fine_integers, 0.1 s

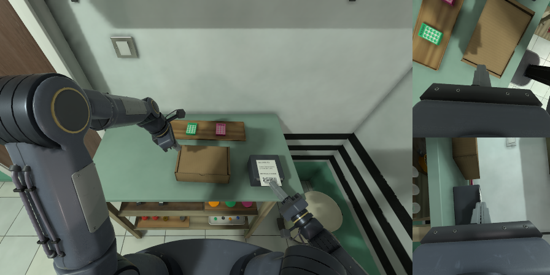R 361 -249 75, 86 50 0, 0 0 100, 0. L 489 112 139, 11 -32 -94, -95 -30 -1, 0. Base. Head 0 50. Camera 48 -1 726, 64 0 -77, 0 -100 0
36144,-24895,7520,9082,15832,15890,21,48909,11160,13923,23499,-17248,4177,0,0,0,0,9,8727

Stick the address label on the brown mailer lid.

36219,-24959,7905,9580,16192,15774,0,48897,11165,13928,23496,-17244,4178,0,4,0,0,18,8721
